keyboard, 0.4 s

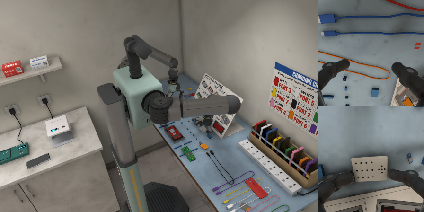R 193 1206 1341, -11 96 26, -52 -28 81, 48, tips 0 -34 129, 23 102 129, 0 32 131, -23 99 132. L 14 1143 1646, 0 100 1, 90 0 43, 64, tips 0 41 140, 23 -101 130, 0 -40 141, -23 -103 129. Base. Camera 2066, -6 59 81, 99 10 0

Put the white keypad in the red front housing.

R> x22 thumb 0 5 0 middle 0 -8 0 L> x1
